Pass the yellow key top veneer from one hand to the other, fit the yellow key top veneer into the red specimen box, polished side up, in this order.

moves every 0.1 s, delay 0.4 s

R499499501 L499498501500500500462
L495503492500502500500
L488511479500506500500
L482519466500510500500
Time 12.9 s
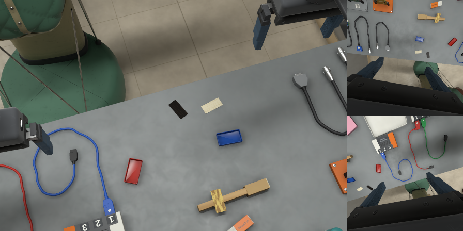C568 R433655295500600500402500480110e308618289 L549642344500600500402500480110e559615467

R498499500 L479523459500514500500
L479525458499517500500
L479526459499519500500
L481524463499519500500
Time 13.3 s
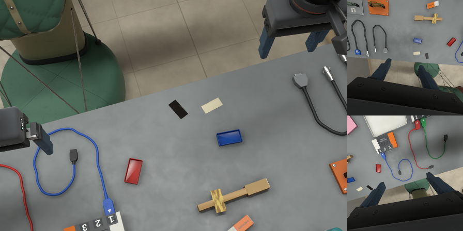C568 R433655295500600500402500480110e308618289 L546646338500600500401500486072e559612463

R499498502 L482523466499520500500
L484522469499520500500
L485521472499520500500
L486520474499519500500
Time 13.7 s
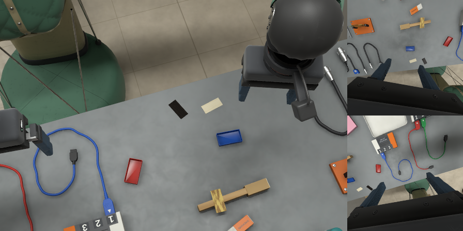C568 R433655295500600500402500480110e308618289 L538657320500600501400500510072e557604447

L487519476499520500500
L489518479499520500500
L489519480499520500500
L490518482500519500500
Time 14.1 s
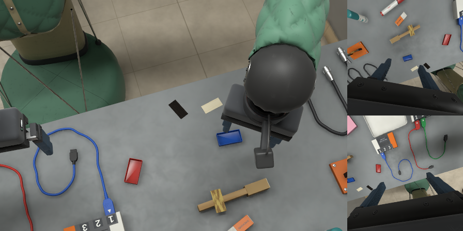C568 R433655295500600500402500480110e308618290 L532667307500600501407500538072e556601433

L491517483500519500500
L491518485499519500500
L492518487499519500500
L493519488500519500500
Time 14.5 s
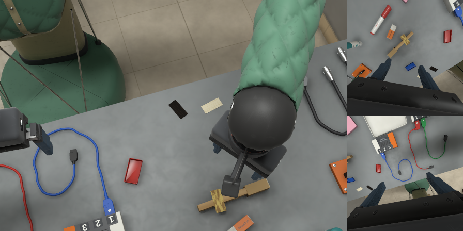C568 R433655295500600500402500480110e308618290 L527676297500600500422500563072e555602422

L494519489500519500500
L494520491499519500500
L495520493499519500500
L497518495500516500500
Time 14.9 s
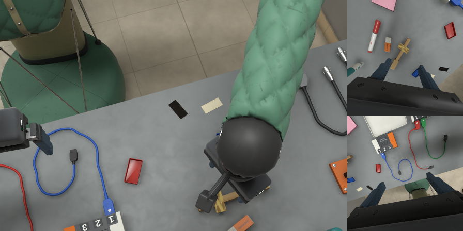C568 R433655295500600500402500480110e308618290 L524684291500600500442500582072e554604413

L498513498500511500500
L498508500500506500500
L498503501499504500500
L499500501
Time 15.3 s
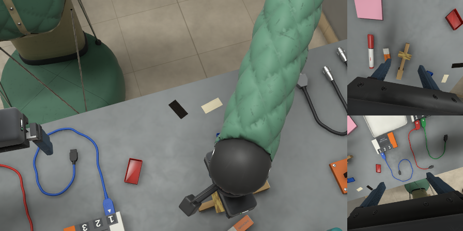C568 R433655295500600500402500480110e308618290 L523693287500600500467500594072e554607407

L499500501
hold
hold
hold
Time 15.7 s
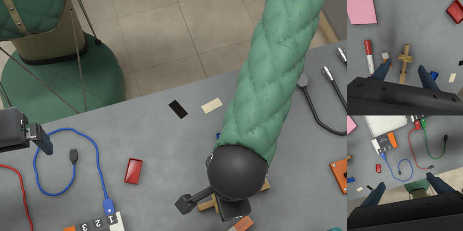C568 R433655295500600500402500480110e308618290 L522697286500600500476500597072e555609405

hold
hold
hold
L498496502
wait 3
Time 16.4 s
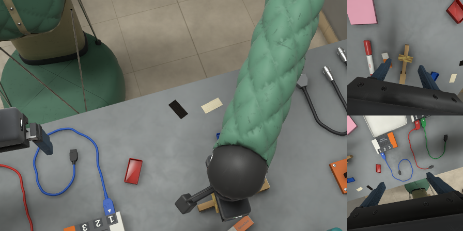C568 R433655295500600500402500480110e308618290 L522697286500600499476500597072e555609405

L499509501
L500519500
L500524501501500499500
L499521501
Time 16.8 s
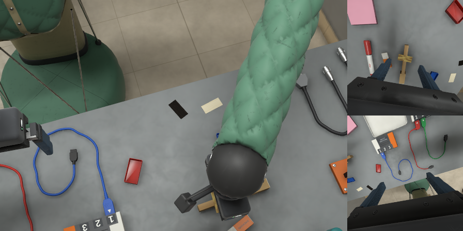C568 R433655295500600500402500480110e308618290 L522697286500600499476500597072e555609406

L498517501
L499513501
L499508501
L499503501
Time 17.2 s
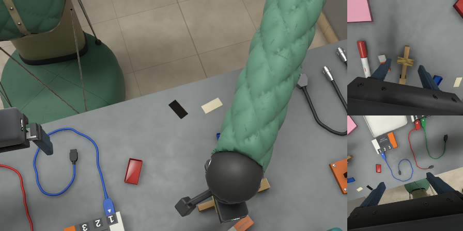C568 R433655295500600500402500480110e308618290 L522705286501600500476500597072e555611404

hold
hold
L499498501500500500474
hold
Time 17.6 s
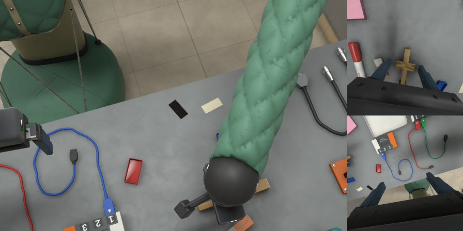C568 R433655295500600500402500480110e308618290 L522710286501600500476500597072e556613402

hold
hold
L499499501500500500497
hold
hold
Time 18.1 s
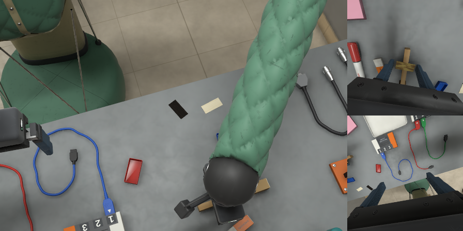C568 R433655295500600500402500480110e308618290 L522710286501600500476500597048e556613402

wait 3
R512493493503499497460 L499491501
R525487485506497494460 L499483501
R535484480509496491460 L499472501499500501500
R538483479510495489460 L498463501498499503500
R538483480511495487460 L496453503497497506500
R535483484512495487476e530523493 L495446504496495508500
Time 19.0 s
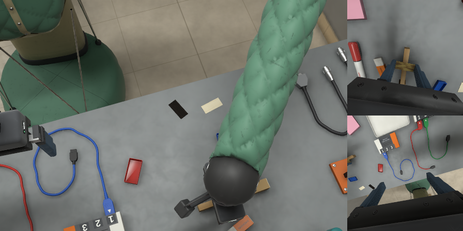C568 R436654293503600503402503479110e309619289 L522708287500600500476500597048e556613402

R532484487512495487500e529523494 L494443505495494511500
R530484489512494487500e529524495 L492442505494494513500
R528487490512494487500e527525496 L491445506494493514500
R525487491512495487500e527525496 L491447506493492515500
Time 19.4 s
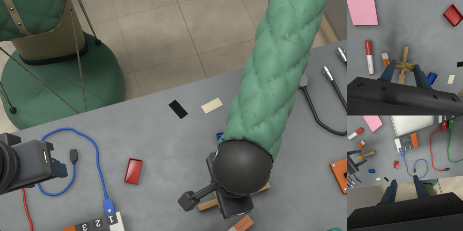C568 R452647284517597519406522474040e320626286 L522693287495600497473501596048e556610408

R523487494512495487500 L490451507493492516500
R522487495512495487500 L490455508493492516500
R521487497512495487500 L489459508493492515500
R520487497512495487500 L489461508492492515500
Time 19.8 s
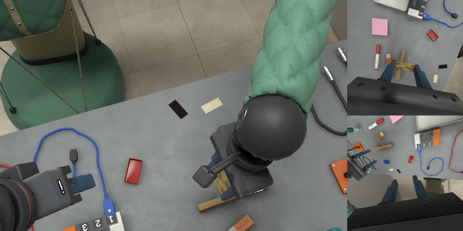C568 R465642279531587538414543473040e330634284 L519670289477596487463504593048e559612419

R519488498511495488500 L489466507492493516500
R518488499512495487500 L490467507492493516500
R517488501512494487500 L490469507493492516500
R516488501512494487500 L489471507493492516500
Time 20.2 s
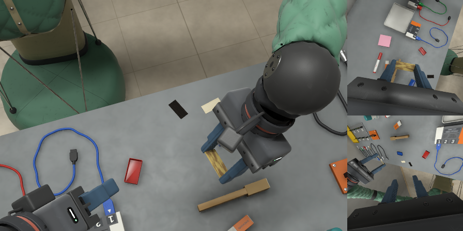C568 R475637277542572555426562476040e339644283 L515652292459587473451504587048e563617429

R515487502512495488500 L489473507492492516500
R514488503513495488500 L490474506492492516500
R514488504513495487500 L490476506493492516500
R513489505512495487500 L490478505493492515500
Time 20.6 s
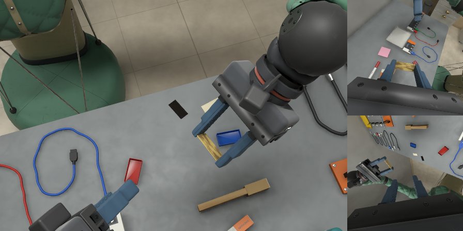C568 R483632276548553570440578482040e348653284 L511639294444572459441501581048e566625437

R512488506512494487500 L489479505492492516500
R512488507512494487500 L490480504492492516500
R512489509512494487500 L490482503492492516500
R510490511512495488500 L490484501492492515500
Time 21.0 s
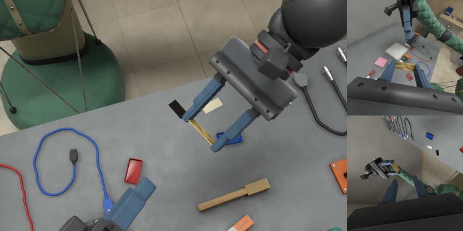C568 R489628276550531581456590494040e358662286 L508629296436553445432495574048e569634444

R508490513512495488500 L490487499493493515500
R507490513512495489500e526517512 L490489498493493514500
R505492512509496491500e521512510 L492492498494494511500
R503494510506497494500 L494495498496496508500
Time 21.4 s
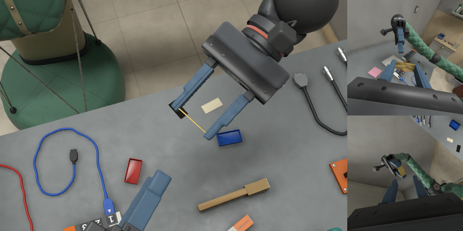C568 R495624279546507588473596506040e368670289 L504622297433531432426486566048e571644450

R501496507503499496500 L495497499498498505500
R500497505502499498500 L496498499
R499497503 L497498500499499501500
hold
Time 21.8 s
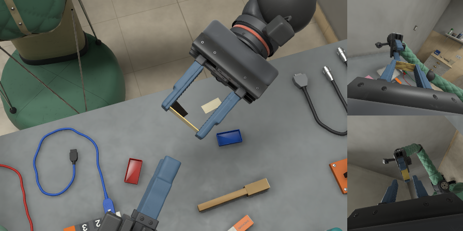C568 R498621284540488591486597519040e375678293 L501619296436513424423479561048e571650452

hold
R498498502
hold
hold
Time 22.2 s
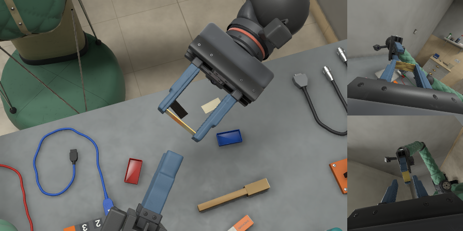C568 R499620285539485591488597522040e377680294 L500618295437510423423477560048e571650452

hold
R499498501
R501498505
R504498513
R506497517
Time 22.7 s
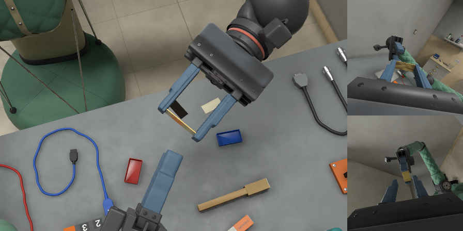C568 R499620286539485591488597522040e377680294 L500618295437509423423477560048e571650452

R506497517
R504497514
R502497512
R501497508
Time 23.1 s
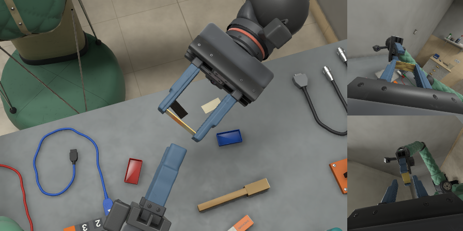C568 R500620289539485591488597522040e378681294 L500618295437510423423477560048e571650452

R501498505
R500498503
hold
R498498502500499500479
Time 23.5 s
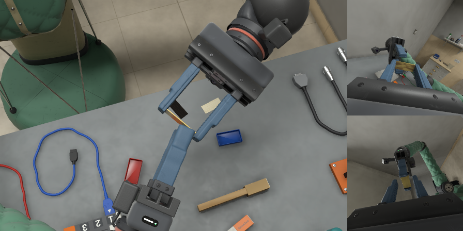C568 R503619294539485591488597522040e379682295 L500618295437510423423477560048e571650452

hold
hold
hold
hold
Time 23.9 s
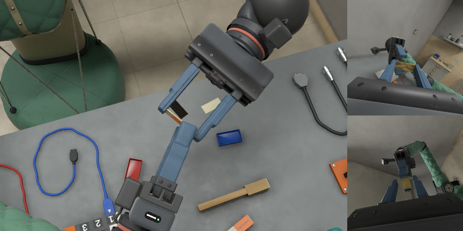C568 R503619294539485591488597522040e379682295 L500618295437510423423477560048e571650452

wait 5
R497497502
R497496502
hold
hold
hold
L499499501500500500525
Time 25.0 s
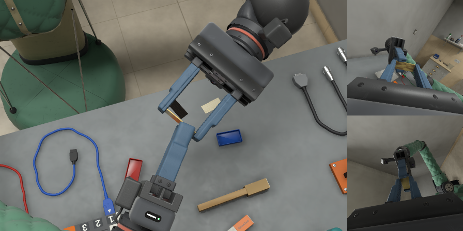C568 R503619295538485591487597522022e379682295 L500618295437509423423477560048e571650452

hold
hold
hold
R497501500499501501500 L503498507
R495504497497502503500 L511496517
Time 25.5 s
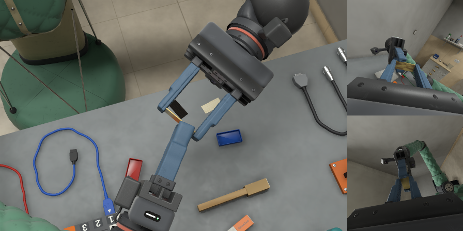C568 R503619295538485591487597521022e379682295 L500618295437509423423477560056e571650452

R493508495495504507500 L518495525
R493513496493506511500 L522494531
R491517498491508514500 L521495529
R490520499490508514500 L517496524
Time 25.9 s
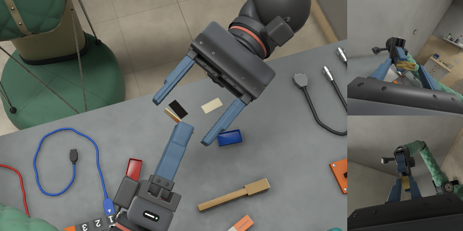C568 R503619295539485591487597521022e379682295 L501618296437509423423477560073e571651453

R490521498490508514500 L509496515
R490523499490509515500e476483490 L503497508
R489523500489509515500e474481491
R488524501489508515500e477481493
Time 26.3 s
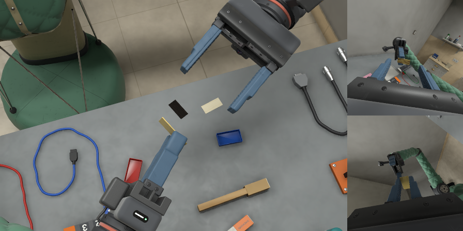C568 R500626293548503587472595512022e370679290 L511617308437509423423477560073e572666459

R489525501490508515500e481480494 L499499501
R489524501490508515500e483480495
R489525501490508515500e483481497
R488524501489508515500
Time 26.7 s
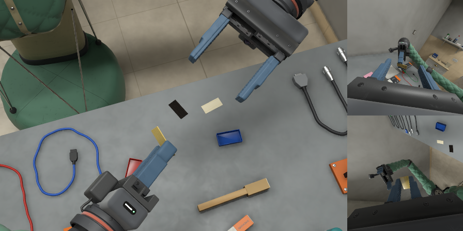C568 R496636292556526579454589504022e356673285 L513616310437509423423477560073e571670461

R487526501489509515500
R488524501490509515500
R488525502490508515500
R487525502490508515500
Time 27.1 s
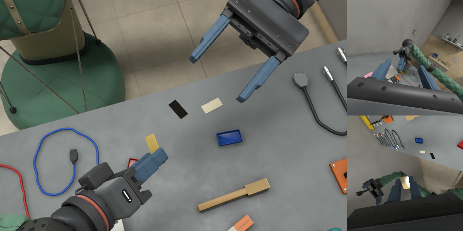C568 R493646292556546569438578499022e346664283 L513616310437509423423477560073e571670461

R487525501489508515500
R487525501489508515500
R487524502490508516500e505473505
R487524502490509516500e506472506
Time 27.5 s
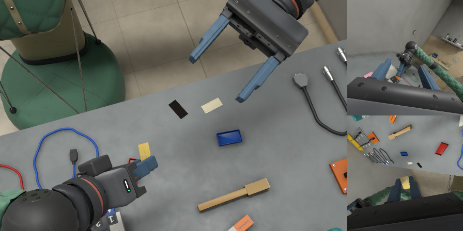C568 R487658293551569552421561497022e339655282 L513616310437509423423477560073e571670461

R488523502490508515500e509474507
R488523501490508515500
R488522501490508515500
R489521501489508515500
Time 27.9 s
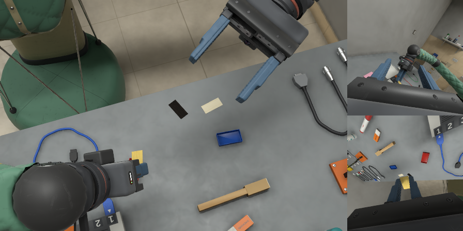C568 R482670293539585535409541500022e336644283 L513616310437509423423477560073e571671461

R489521501490508515500
R490519501490508514500
R492516500491507512500
R494512500494505509500
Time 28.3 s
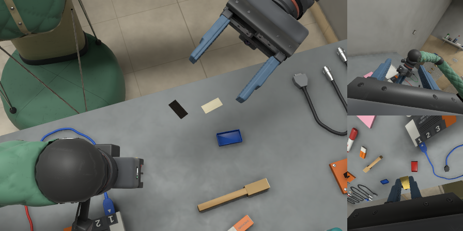C568 R478679293525595521403524506022e338632286 L513616310437509423423477560073e571671461

R496509500496503506500
R498509500498502503500
R498509500499501501500
R498508501
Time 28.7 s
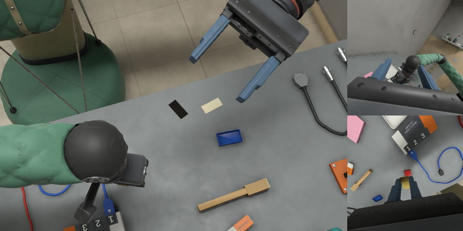C568 R475688293505600504401504515022e344624290 L513616310437509423423477560073e571670461

R499507501499500500500
R499506501
R499505501
R499503501
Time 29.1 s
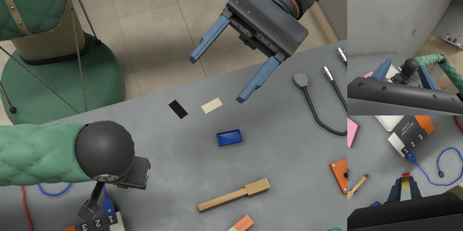C568 R474692292501600501402500518022e347623290 L513616310437509423423477560073e571670461

R499502501
hold
hold
hold
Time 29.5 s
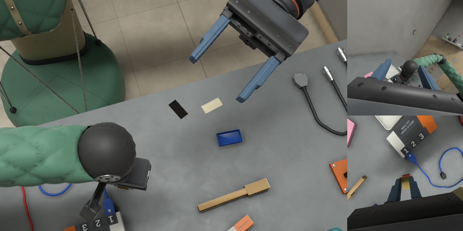C568 R474696293501600501402500518022e348625290 L513616310437509423423477560073e571670461

R501504510
R503511519e514503502
R503517521499500501500e516506502
R503520517e515511500
